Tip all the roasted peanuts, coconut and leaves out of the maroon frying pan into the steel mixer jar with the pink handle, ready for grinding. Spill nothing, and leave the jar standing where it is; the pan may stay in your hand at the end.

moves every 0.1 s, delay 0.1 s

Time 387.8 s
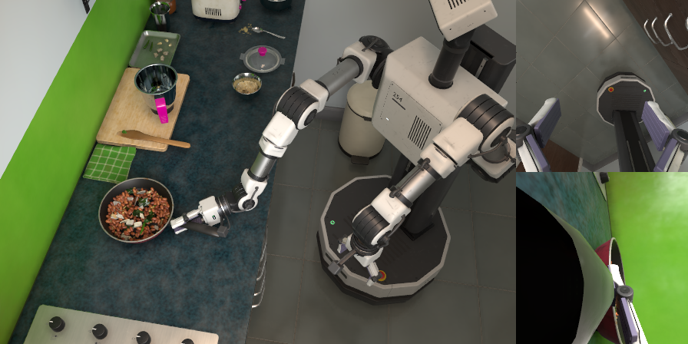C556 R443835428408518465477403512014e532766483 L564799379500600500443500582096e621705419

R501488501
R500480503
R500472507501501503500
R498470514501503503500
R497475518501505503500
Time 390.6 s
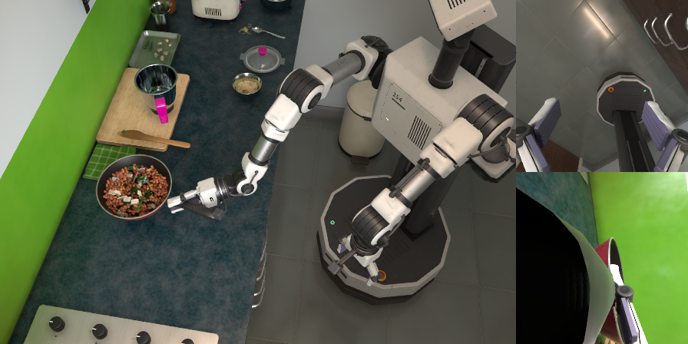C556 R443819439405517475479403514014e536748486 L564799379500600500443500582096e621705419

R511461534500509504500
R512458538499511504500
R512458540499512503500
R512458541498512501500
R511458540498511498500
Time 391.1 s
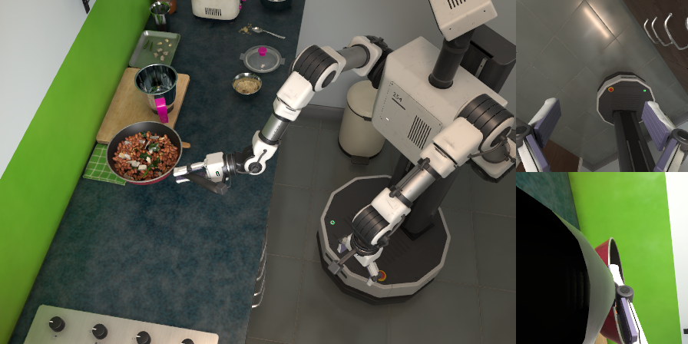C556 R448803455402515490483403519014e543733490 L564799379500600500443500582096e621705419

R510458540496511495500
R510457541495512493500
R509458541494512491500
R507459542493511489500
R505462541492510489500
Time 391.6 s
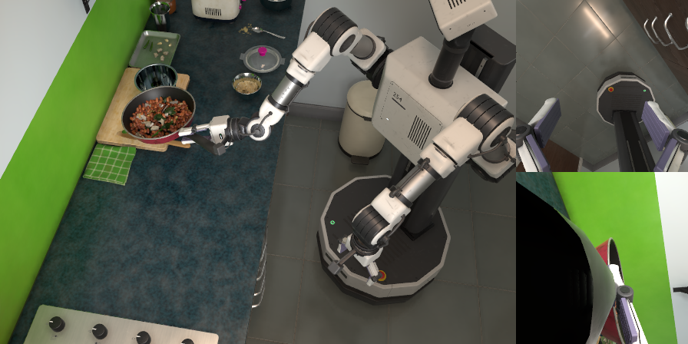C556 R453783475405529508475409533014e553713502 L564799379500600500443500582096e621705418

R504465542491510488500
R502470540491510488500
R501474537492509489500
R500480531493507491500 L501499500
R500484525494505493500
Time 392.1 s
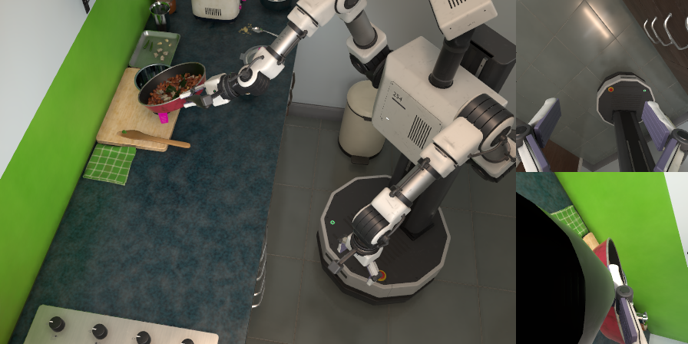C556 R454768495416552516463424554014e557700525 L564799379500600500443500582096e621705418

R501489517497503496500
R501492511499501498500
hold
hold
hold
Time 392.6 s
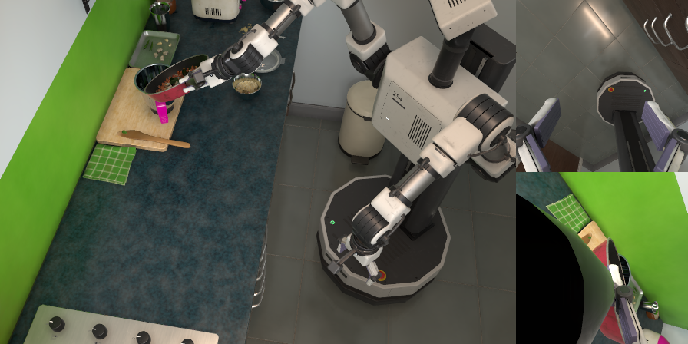C556 R454764503422561516459433561014e556698536 L564799379500600500443500582096e621706418

hold
hold
hold
hold
hold
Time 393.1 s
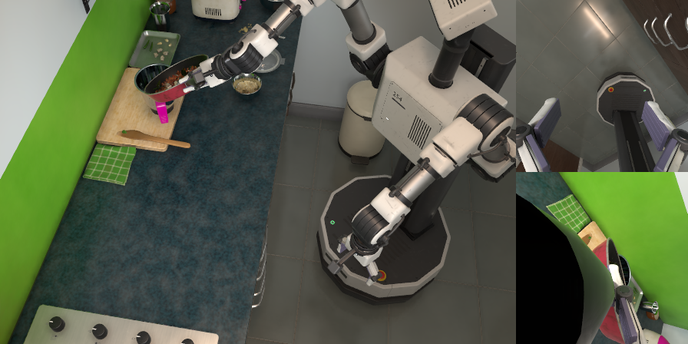C556 R454764503422561516459432561014e556698536 L564799379500600500443500582096e621705418

hold
hold
hold
hold
R500494502500501500500
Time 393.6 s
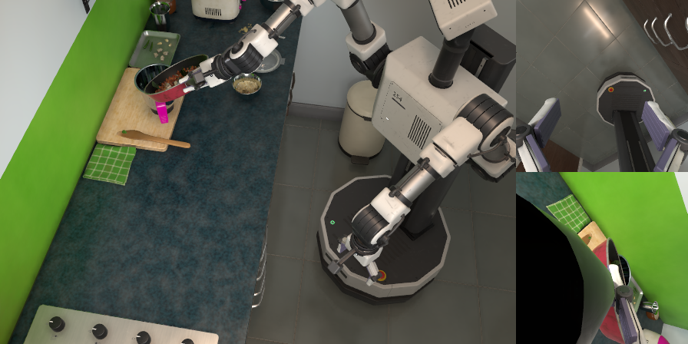C556 R454764503422561516459432561014e556698536 L564799379500600500443500582096e621705418

R498491504499501498500
R493487507497500495500
R490484510495499494500
R486482512493500492500
R485482513493500492500
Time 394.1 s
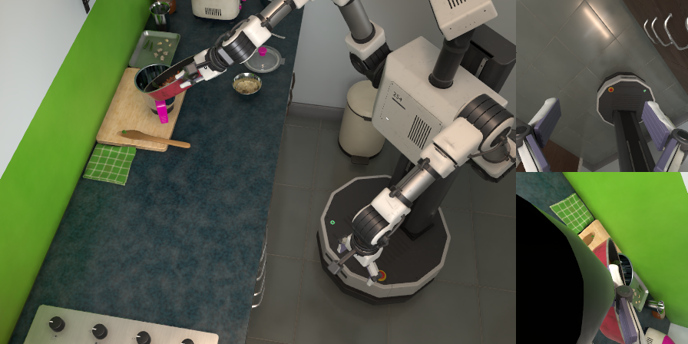C556 R451760505428568512454440566014e553699542 L564799379500600500443500582096e621705418

R484483513493500492500
R484483513493500493500
R484485513494500493500
R484486513495499493500
R485489511497498492500
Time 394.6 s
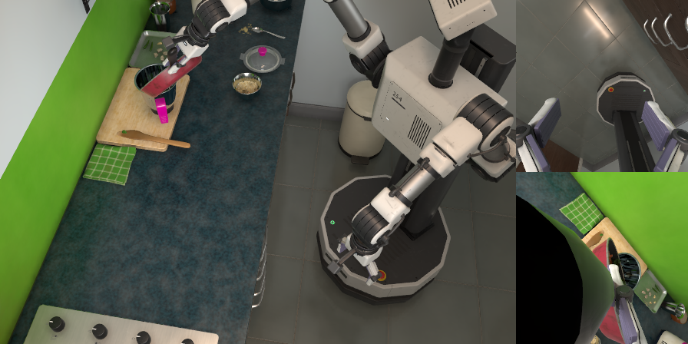C556 R442753512441581501446460574014e544703550 L564799379500600500443500582096e621705418

R487493508499498492500
R492497502504496492500
R496500497508494492500
R500502493511493492500
R502504492512492493500
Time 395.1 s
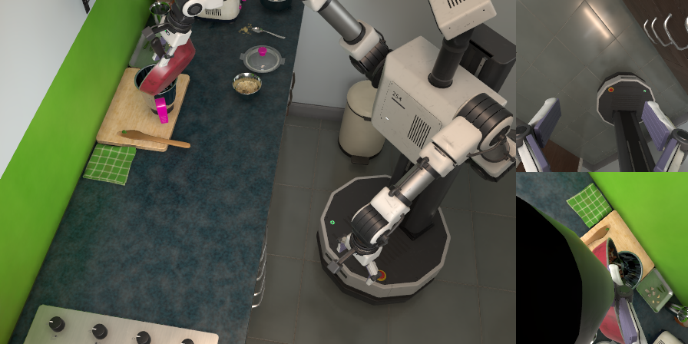C556 R436752515455589498436470570014e533711547 L563798379500600500443500582096e621705418

R504505491513491494500
R506506491513491493500
R508507491514492493500
R509509491514492494500
R510510492515491496500
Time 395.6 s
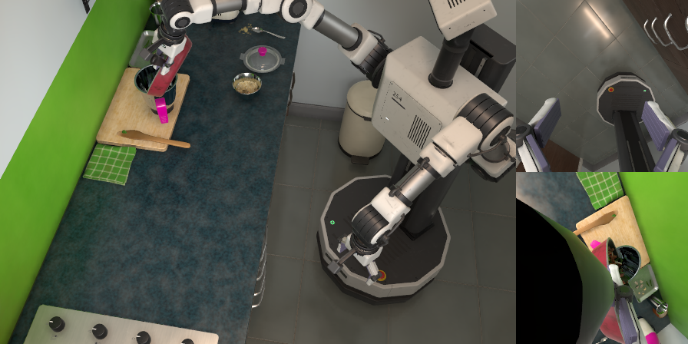C556 R437756511468594511422467553014e527719534 L564798379500600500443500582096e621705418

R512510494515491496500
R514510496516491495500
R515511498516491496500
R515512499516491497500
R515512500516492498500
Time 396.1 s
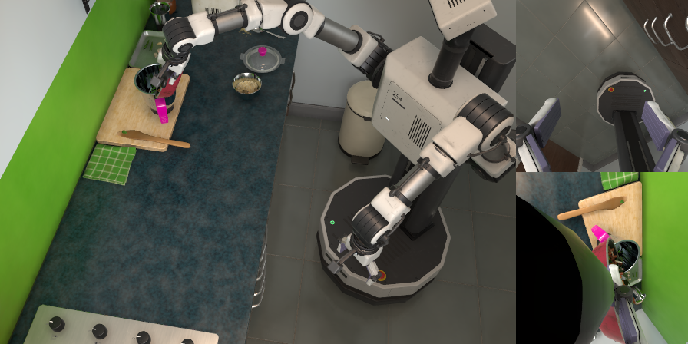C556 R441762508472591529412463531014e527721527 L564798379500600500443500582096e621705418

R516513502516492499500
R516513503516491500500
R517512505515491501500
R516512506515492501500
R515513508515492501500
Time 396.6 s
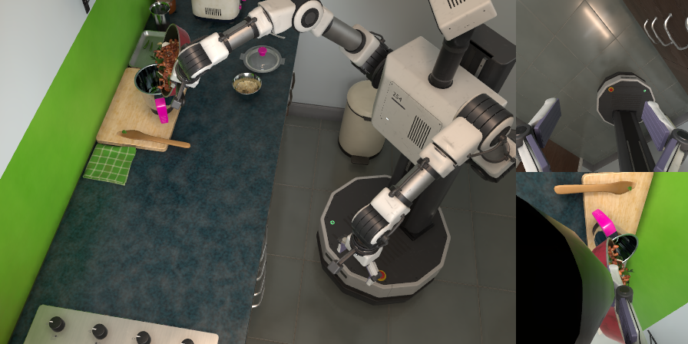C556 R448771509466581547409459505014e535715524 L564799379500600500443500582096e621705418

R514512509515493502500
R513512510515492503500
R513512511515493503500
R512512512514492504500
R512513513514492505500
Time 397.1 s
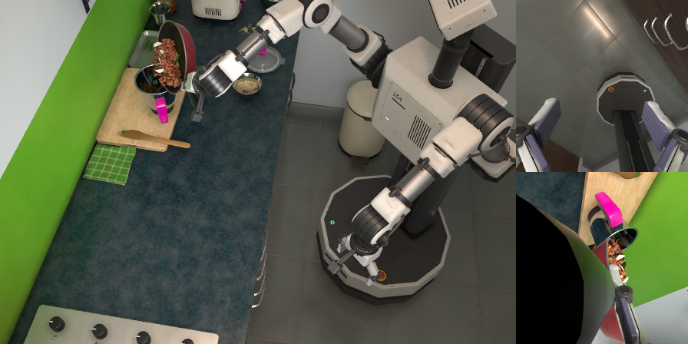C556 R453778513456569558411457484014e539712523 L564799379500600500443500582096e621705418

R511513514514492505500
R510512515514493506500
R509512517513492507500
R508513517513491507500
R507512518513492507500
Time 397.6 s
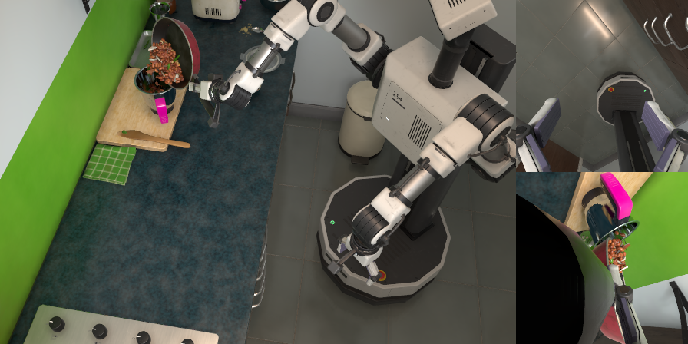C556 R458786521441551563419455461014e541710523 L564799379500600500443500582096e621705418

R505512518512492508500
R503512518512491508500
R502512518511491508500
R501512519511492509500
R500511519511492509500
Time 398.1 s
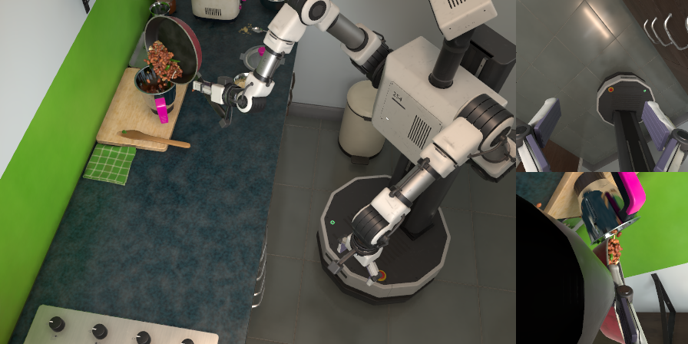C556 R459793530426530560434456440014e536713527 L564799379500600500443500582096e621705418

R498510519510491509500
R497510518509491508500
R497509516508493508500
R497507513508494507500
R497503508507495505500
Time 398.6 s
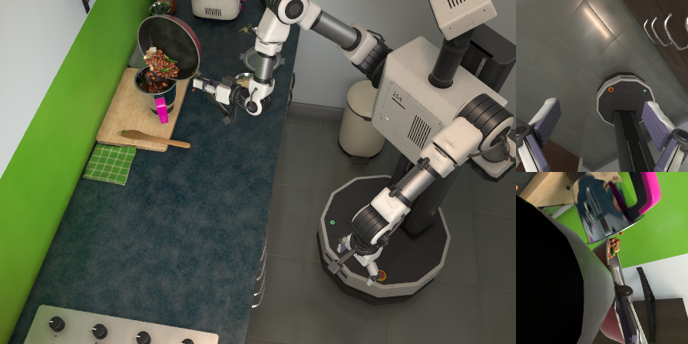C556 R458799539414510550450459424014e524722538 L564798379500600500443500582096e621705418

R498501505506497502500
R499499503506499501500
R499498501506499500500
R499498500506499500500
R499498500506499499500
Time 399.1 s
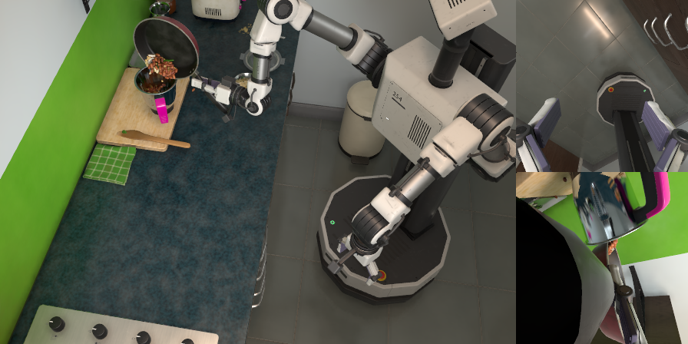C556 R456801541411504546456466417014e519727544 L564798379500600500443500582096e621705418

R499498500507499499500
R498498500507499499500
R498498500508499500500
R497498500509499500500
R497498500510499499500
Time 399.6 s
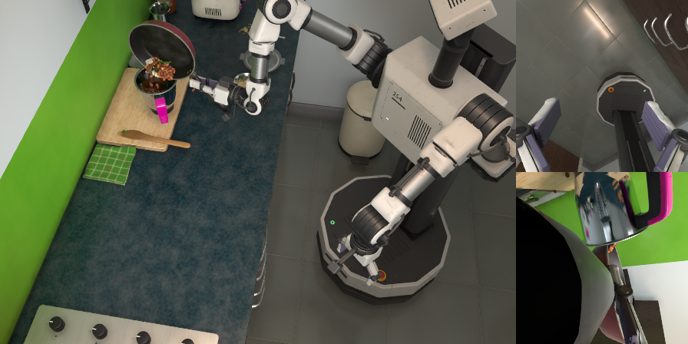C556 R454802541410502544457479412014e517728545 L564798379500600500443500582096e621705418

R497498500509499498500
R497497500510498499500
R496497500510498499500
R496498500511498498500
R496499499512498498500
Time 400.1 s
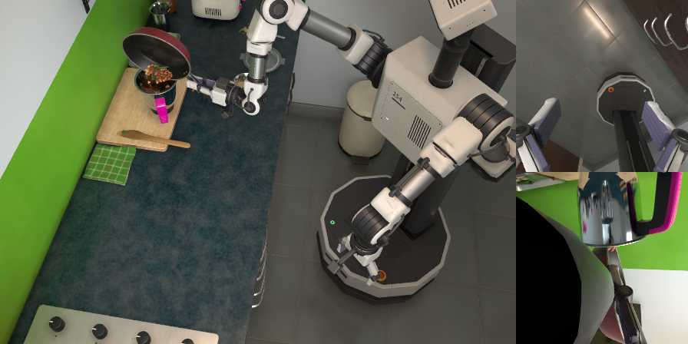C556 R451802541409499541459494409014e516730547 L564798379500600500443500582096e621705418

R496499498513498498500
R495499498513499498500
R495498498513499498500
R496498498512499499500
R498498499510499499500
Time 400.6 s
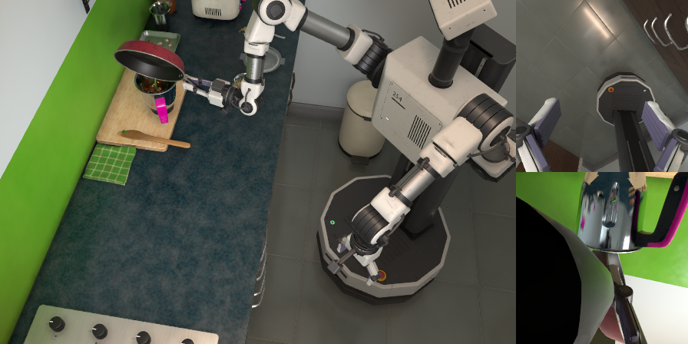C556 R448802541407497538462517409014e515732549 L564799379500600500443500582096e621705418

R499498499506499500500
hold
hold
hold
hold
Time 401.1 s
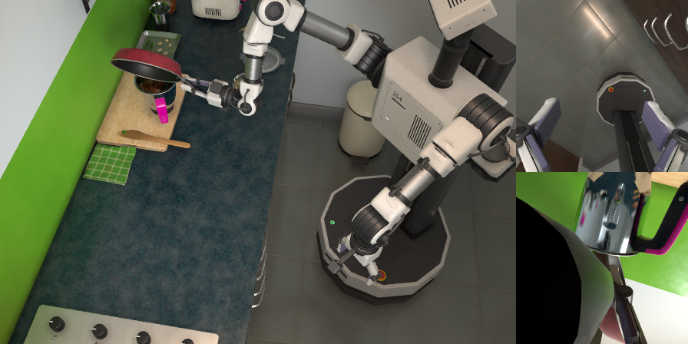C556 R447803540407496536464527410014e514733549 L564798379500600500443500582096e621705418

hold
R502497499
hold
hold
hold
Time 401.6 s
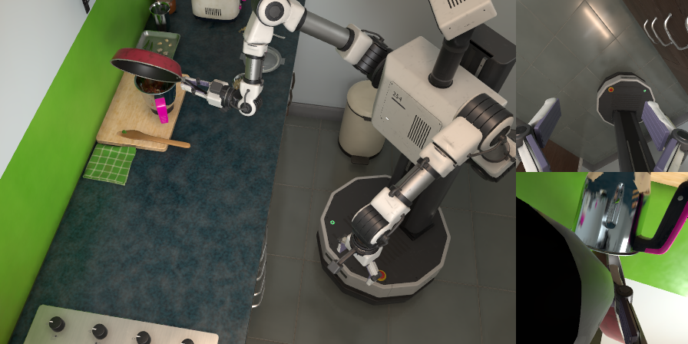C556 R447802540407496536464527410014e514733549 L564799379500600500443500582096e621705418

hold
hold
hold
hold
hold
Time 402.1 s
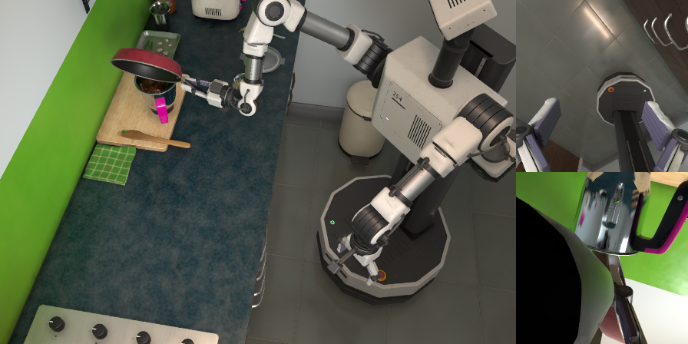C556 R447802540407496536464527410014e514733549 L564799379500600500443500582096e621705418

hold
hold
hold
hold
hold
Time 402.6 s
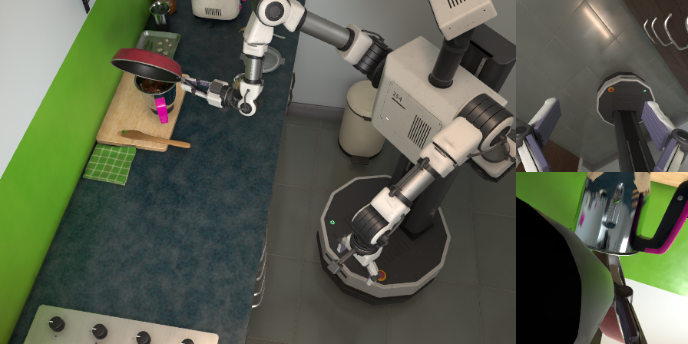C556 R447802540407496536464527410014e514733549 L564799379500600500443500582096e621705418

hold
hold
hold
hold
hold
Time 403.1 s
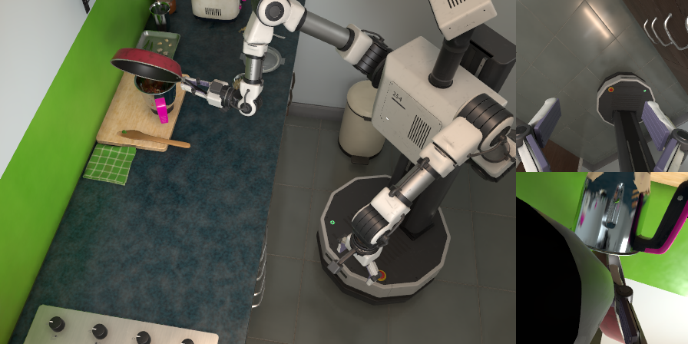C556 R447802540407496536464527410014e514733549 L564799379500600500443500582096e621705418

hold
hold
hold
hold
hold
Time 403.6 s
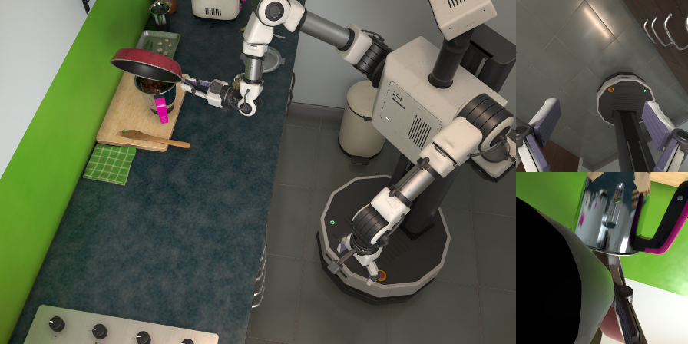C556 R447802540407496536464527410014e514733549 L564799379500600500443500582096e621705418

hold
hold
hold
hold
hold
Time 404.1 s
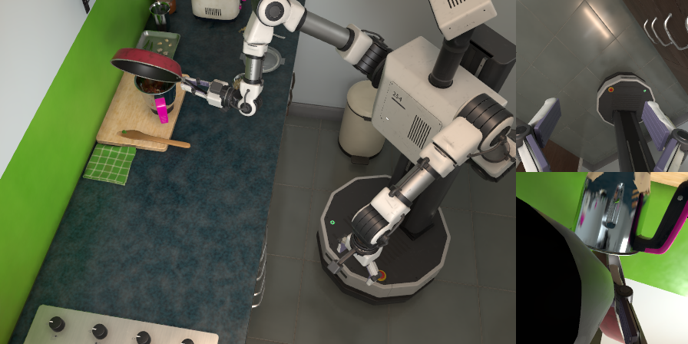C556 R447802540407496536464527410014e514733549 L564799379500600500443500582096e621705418

hold
hold
hold
hold
hold
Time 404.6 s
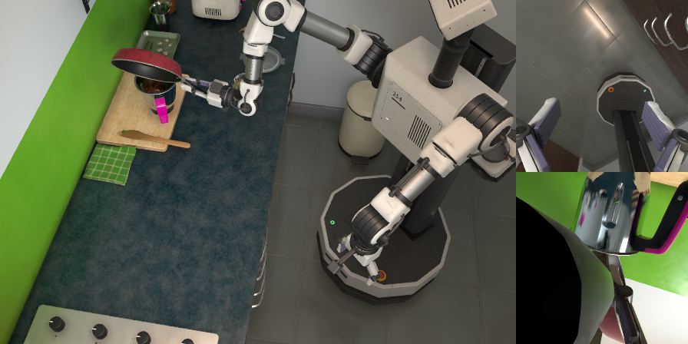C556 R447802540407496536464527410014e514733549 L564799379500600500443500582096e621705418

hold
hold
hold
hold
hold
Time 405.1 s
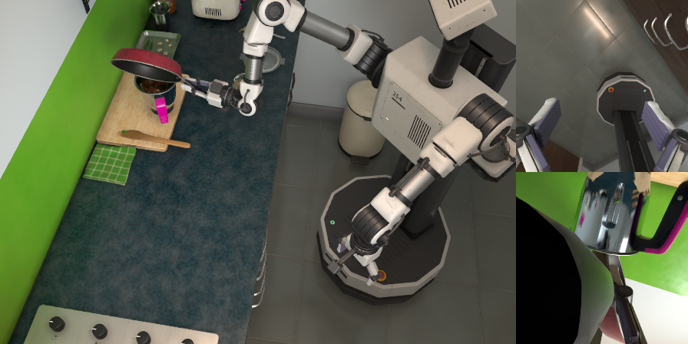C556 R447802540407496536464527410014e514733549 L564799379500600500443500582096e621705418

hold
hold
hold
hold
hold
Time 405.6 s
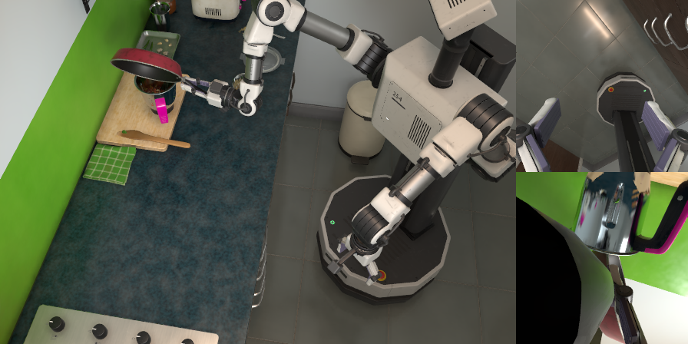C556 R447802540407496536464527410014e514733549 L564799379500600500443500582096e621705418

hold
hold
hold
hold
hold
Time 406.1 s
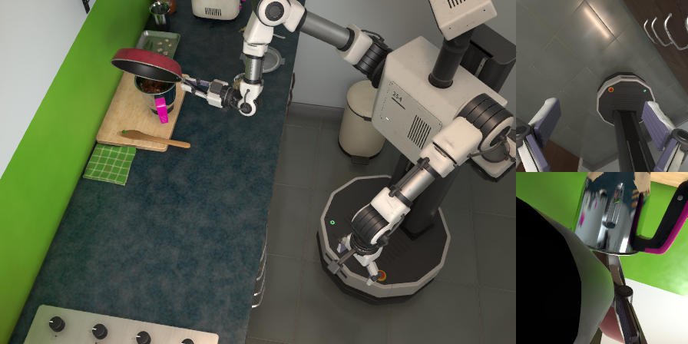C556 R447802540407496536464527410014e514733549 L564799379500600500443500582096e621705418

hold
hold
hold
hold
hold
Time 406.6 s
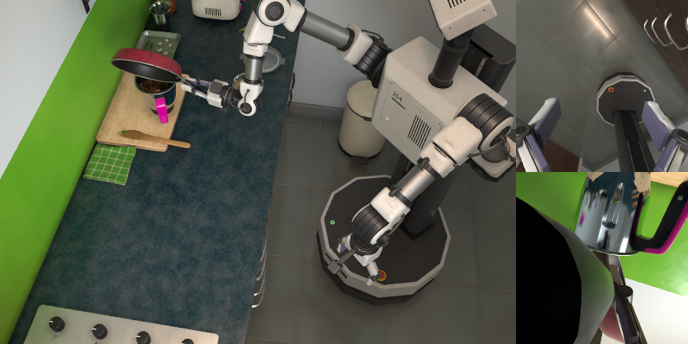C556 R447802540407496536464527410014e514733549 L564799379500600500443500582096e621705418

hold
hold
hold
hold
hold
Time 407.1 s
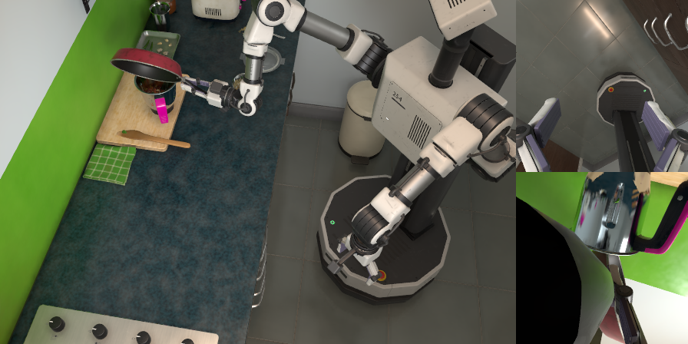C556 R447802540407496536464527410014e514733549 L564799379500600500443500582096e621705418

hold
hold
R502497500498500503500
R502495500496500504500
R502493501492501505500
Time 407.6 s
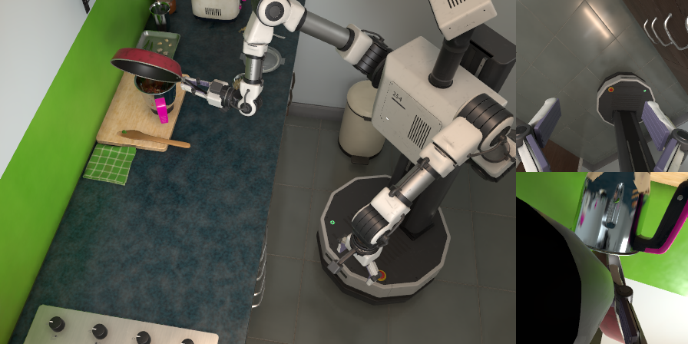C556 R447802540407496536464525410014e514733549 L564799379500600500443500582096e621705418

R503492502488502507500
R503491503484502508500
R504491503483502509500
R504491504483502509500
R505492505483502510500
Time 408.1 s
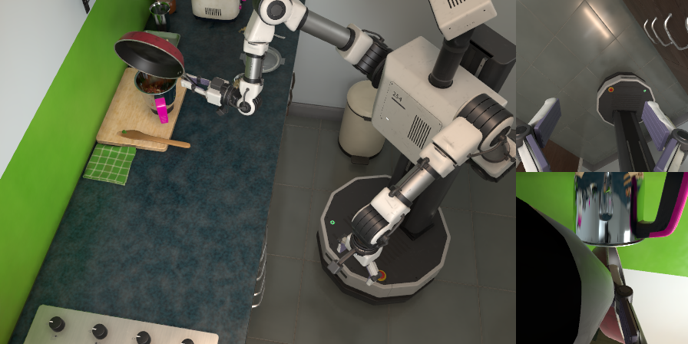C556 R447800541409495540460501409014e516731548 L564799379500600500443500582096e621705418

R505492506483502509500
R505493507483502509500
R505493507484502509500
R506494507484502510500
R507494508483502509500
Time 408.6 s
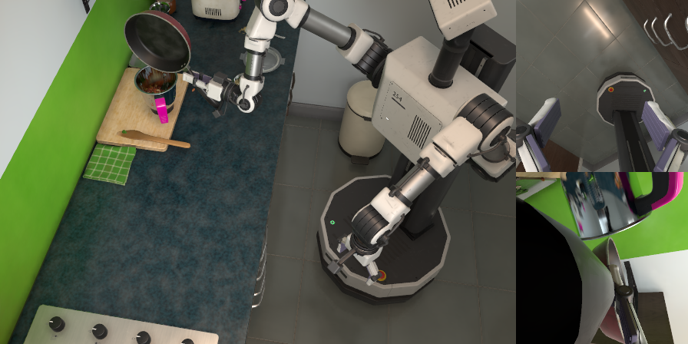C556 R449797544411496546458467416014e517729550 L564798379500600500443500582096e621705418

R507495509483502509500
R507495510484502509500
R507496510484502509500
R507496510484502509500
R508496511484503509500
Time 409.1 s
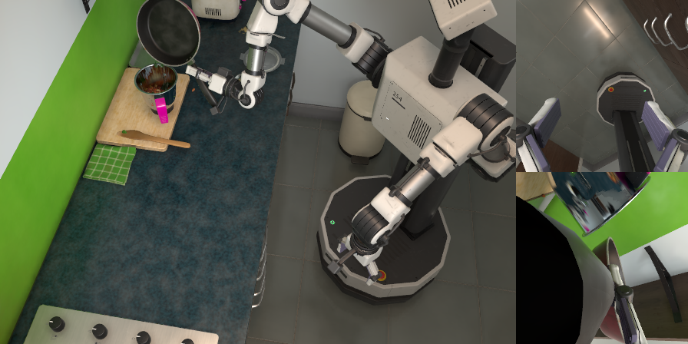C556 R452796550414499551462433436014e518727555 L564798379500600500443500582096e621705418

R508496512484503509500
R508497512484502509500
R509497513484502509500
R509497514484503509500
R509497514484503509500
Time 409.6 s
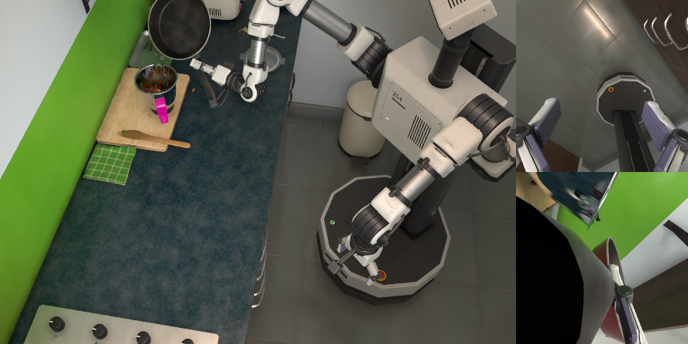C556 R456795556417504555471412462014e520727565 L564798379500600500443500582096e621706418

R509497514484502509500
R510498514485502509500
R510498515485503509500
R509498514486503508500
R508498513487502507500
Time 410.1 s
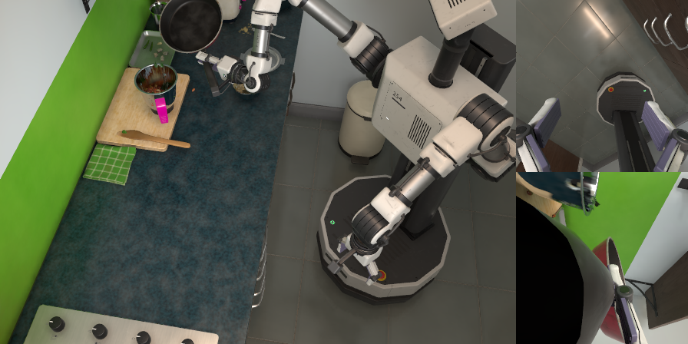C556 R459795563418509557483402490014e522728576 L564798379500600500443500582096e621706418

R507497510491501506500
R506497507495501504500
hold
hold
R502498499502500501500
